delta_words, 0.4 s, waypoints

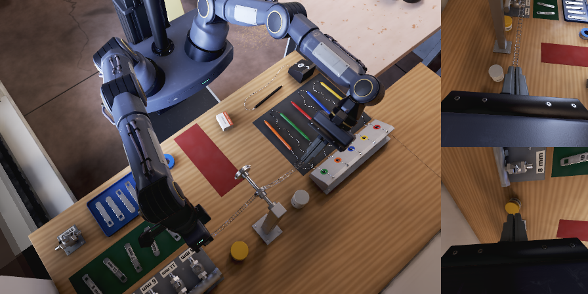R -45 826 127, 33 93 -17, -53 33 78, 1. L 222 830 335, -56 65 -52, -66 4 75, 1. Camera 998, -1 91 41, 100 1 0

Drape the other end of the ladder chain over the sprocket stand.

R right 37 down 59 away 28 tipaway 12 ccw 2 tipright 5 close 1 L left 37 down 58 near 31 tipaway 2 cw 1 close 1
